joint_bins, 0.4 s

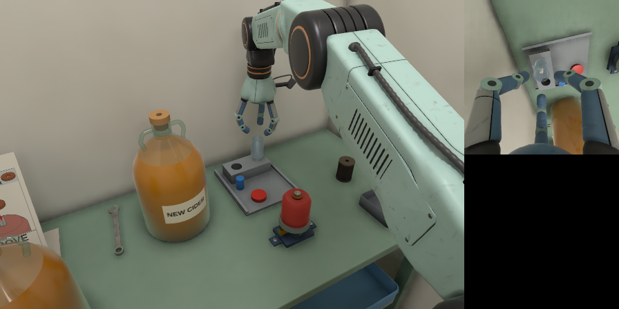R joints 16 59 42 2 72 -153, 652 -192 157, 0 1 -100, -72 70 0, 47, tips 0 -31 147, 27 16 146, -27 15 147. Torso joints 292. Base. Camera 1 236 622, 72 -38 -58, -49 -87 -3

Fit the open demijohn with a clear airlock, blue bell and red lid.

128 130 128 128 126 128 85 128 128 128 128 128 128 128 128 128 128 128 128 128
